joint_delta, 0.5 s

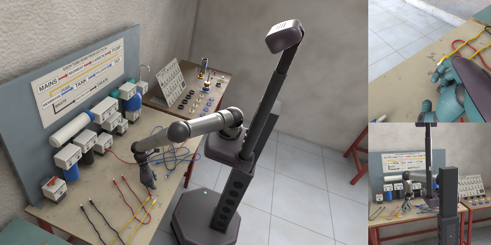R joints -54 86 -39 77 -97 -87 57, 343 291 26, -45 -22 -87, -43 90 0, 21, tips 16 22 106, 17 72 108, 6 43 74, -10 40 66, -21 39 60. Torso joints 779. Base. Camera 40 1081 1161, 20 -76 -62, -92 -36 14

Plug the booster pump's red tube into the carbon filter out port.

R502464504555534514523494t501504500i500495500m500500500r500500500l500500500 B500500500
